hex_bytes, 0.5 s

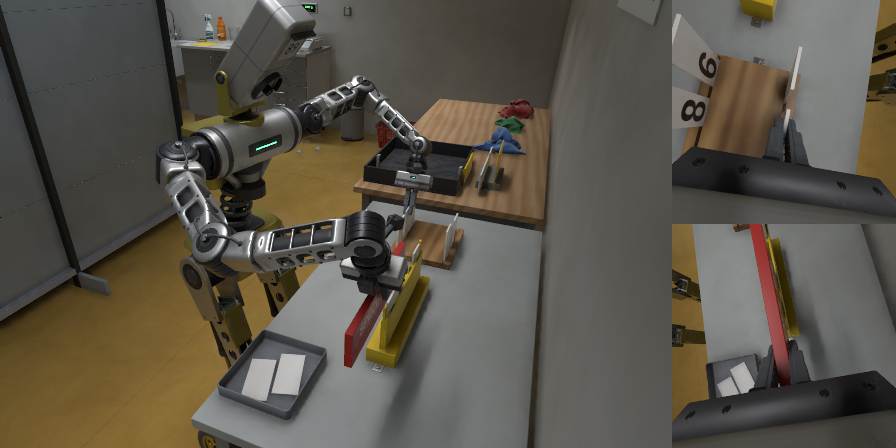R 89 547 738, 19 87 45, 92 0 -39, 14. L 234 666 1329, -18 89 -42, -92 0 40, 4. Base. Camera 777, 0 47 88, 100 -1 0

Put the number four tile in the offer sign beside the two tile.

800800800800800800FEF8CF7E36847E68027F9FFC800800800
